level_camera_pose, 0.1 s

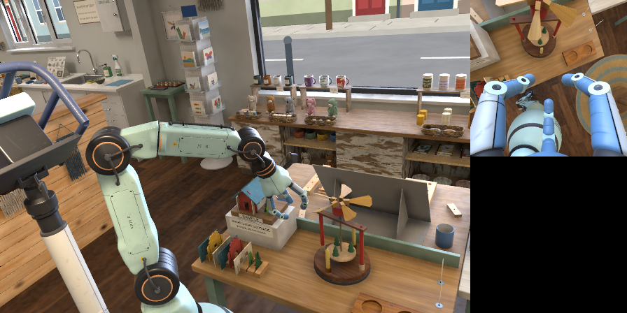R 77 629 960, 39 91 14, 11 10 -99, 49, tips 0 -33 147, 28 16 147, -29 17 147. Base. Camera 987, -6 42 91, 99 14 0
R519657490539591514511510401049t500500500i500500500m500500500 B500500500

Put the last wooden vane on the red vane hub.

R516657489540590514511510401049
